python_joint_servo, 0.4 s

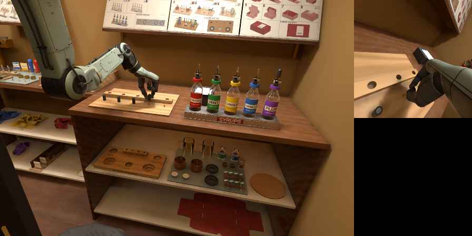R joints -29 2 102 -30 -77 50, 557 158 66, 5 -1 -100, 93 -36 5, 2, tips 19 40 149, 22 69 151, 8 53 76, -13 50 69. Torso joints 787. Base. Camera -76 -617 439, 66 60 -45, 69 -72 4
arm.servo_j([-0.499, 0.033, 1.773, -0.524, -1.340, 0.867])
arm.gripper.move(0.002)
arm.move_thumb(0.019, 0.040, 0.149)
arm.move_index(0.022, 0.069, 0.151)
arm.move_middle(0.008, 0.053, 0.076)
arm.move_ring(-0.013, 0.050, 0.069)
torso.move(0.787)
base.move(0.000, 0.000, 0.000)

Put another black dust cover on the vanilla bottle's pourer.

arm.servo_j([-0.334, 0.103, 1.834, -0.432, -1.387, 0.661])
arm.gripper.move(0.001)
arm.move_thumb(0.021, 0.050, 0.146)
arm.move_index(0.023, 0.058, 0.147)
arm.move_middle(0.008, 0.054, 0.076)
arm.move_ring(-0.013, 0.051, 0.067)
